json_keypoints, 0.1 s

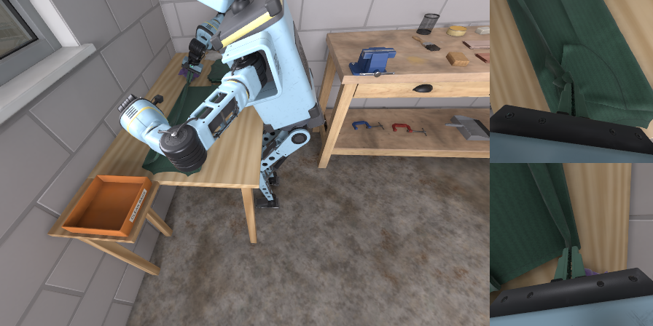R 500 -244 865, 49 -1 -87, 87 -1 49, 4. L 443 265 913, -2 -47 -88, -77 57 -29, 3. Base. Camera -24 893 1481, 13 -62 -77, -99 -11 -8
{"right": {"points": [441.0, -243.3, 969.4, 489.6, -244.0, 859.1, 510.6, -244.2, 870.9]}, "left": {"points": [445.3, 321.9, 1018.9, 434.4, 271.5, 909.9, 452.0, 258.4, 916.7]}, "base": [0.0, 0.0, 0.000]}

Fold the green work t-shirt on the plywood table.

{"right": {"points": [423.4, -243.1, 957.1, 480.6, -244.0, 851.1, 497.4, -244.1, 862.1]}, "left": {"points": [427.6, 324.0, 998.7, 415.8, 271.8, 890.8, 429.4, 258.7, 897.5]}}
